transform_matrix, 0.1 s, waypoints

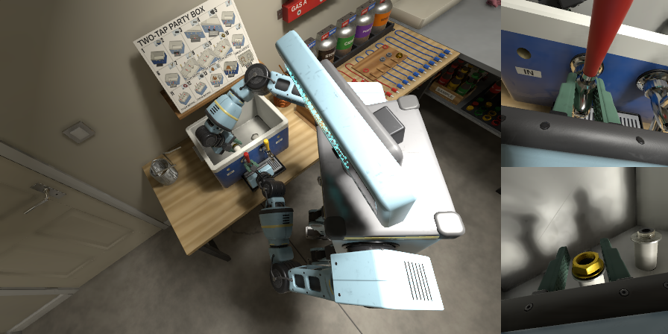R 461 -328 149, -40 -29 -87, -71 -50 49, 42. L 387 -218 163, 56 -74 -37, -80 -60 -2, 23. Base. Camera 207 273 1079, 17 -46 -87, -99 -5 -16
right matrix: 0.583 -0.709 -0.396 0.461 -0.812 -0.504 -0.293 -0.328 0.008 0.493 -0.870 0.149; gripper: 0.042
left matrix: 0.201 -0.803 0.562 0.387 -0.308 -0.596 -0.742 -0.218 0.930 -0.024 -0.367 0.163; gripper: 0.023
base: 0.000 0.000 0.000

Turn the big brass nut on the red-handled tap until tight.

right matrix: 0.579 -0.780 -0.237 0.463 -0.816 -0.552 -0.173 -0.328 0.004 0.294 -0.956 0.146
left matrix: 0.210 -0.805 0.555 0.387 -0.299 -0.593 -0.748 -0.220 0.931 -0.009 -0.365 0.163; gripper: 0.000
base: -0.001 0.000 0.000
